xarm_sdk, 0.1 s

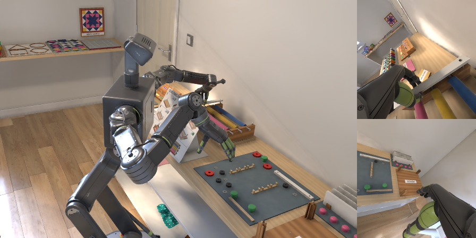R 401 -269 1172, 0 0 -100, 100 -8 0, 96, tips 15 -12 123, 21 106 124, 4 106 125, -13 107 122, -28 104 102. L 313 761 928, 2 4 -100, 56 -83 -2, 15, tips 15 -29 124, 24 -60 125, 6 -59 125, -10 -43 56, -22 -41 51. Base. Camera 366 -1408 1857, -9 89 -44, 99 12 6
right.set_servo_cartesian([401.0, -269.0, 1171.5, 179.9, 0.2, 85.4])
right.set_gripper_position(850)
right.move_thumb(15.0, -12.1, 123.1)
right.move_index(21.1, 105.7, 124.2)
right.move_middle(4.0, 106.3, 125.3)
right.move_ring(-12.5, 106.7, 121.6)
right.move_little(-28.1, 104.4, 102.2)
left.set_servo_cartesian([312.9, 760.6, 928.4, -178.7, -2.4, 34.2])
left.set_gripper_position(136)
left.move_thumb(14.8, -29.2, 124.3)
left.move_index(23.7, -60.1, 125.3)
left.move_middle(6.0, -59.2, 125.0)
left.move_ring(-9.8, -43.0, 56.2)
left.move_little(-21.5, -41.4, 51.1)
base.move(0.0, 0.0, 0.0)

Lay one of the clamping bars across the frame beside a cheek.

right.set_servo_cartesian([401.2, -268.8, 1171.6, 179.9, 0.2, 85.4])
right.move_thumb(14.9, -12.0, 123.1)
left.set_servo_cartesian([312.8, 760.4, 920.6, -178.8, -2.3, 34.1])
left.set_gripper_position(6)
left.move_thumb(15.6, -41.0, 121.5)
left.move_index(22.7, -56.1, 124.1)
left.move_middle(5.7, -52.1, 122.3)
left.move_ring(-10.0, -42.9, 55.9)
left.move_little(-20.8, -40.7, 52.0)
base.move(0.1, -0.1, 0.0)
